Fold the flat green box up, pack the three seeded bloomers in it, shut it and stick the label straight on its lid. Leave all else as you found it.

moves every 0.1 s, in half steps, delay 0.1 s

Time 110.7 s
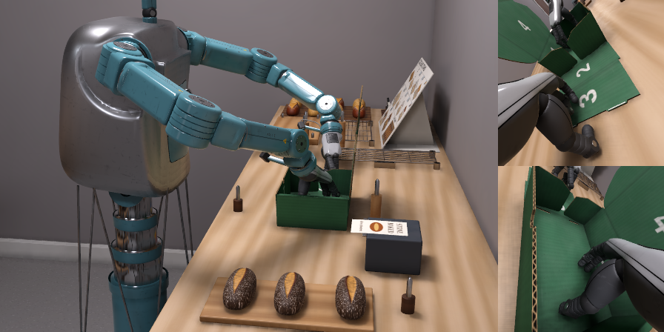C517 R540646643500600501577499563072t515502624i522589626m504588625e472576580 L557651722501600493492508599030t516484607i516422608m506456574e507577790

R495534496 L501506498
Rt500503500i499500500
Rt500504500m500503501
Rt500505501
Rt500506501m501504501
L502506496
R495534496t500507501i499501500m501505502 L500506491
R496534498t500508501 L497506483
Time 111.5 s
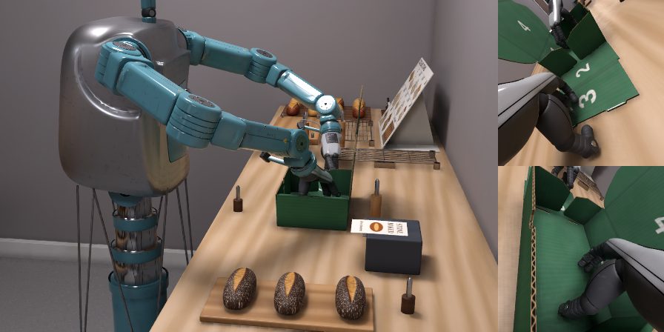C517 R541646643501600501577499563072t515501624i521589625m504588625e472576580 L557651721502600493492508599030t515484607i516422608m506456574e507577789

Rm501505502 L497508479
Rt501509501m501506502 L497506479497500501500t501500500e502498495
Rt501510501m501507502 L497502488485500500500e491512509
Rt501511501i500502500 L498498495470500499500e477532522
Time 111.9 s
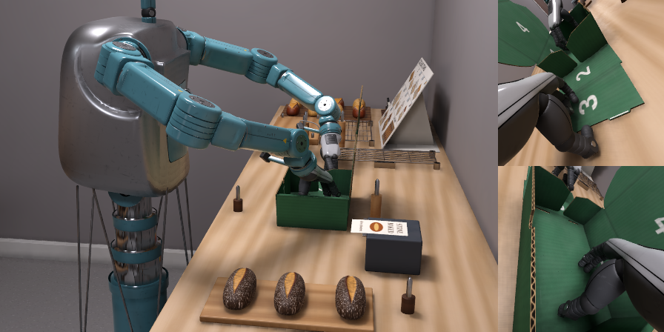C517 R541646643501600500577499563072t515500624i521589625m504587625e472576580 L557651718502600491492509599030t515485607i516422608m506456574e507578789

Rt500512501m501508502 L498492495461500498500t502499500
Rm500509502 L499490497461500498500
Rt500513501 L500486496459500499500
Rt500508501m500506501 L500482496461500500500t503498499
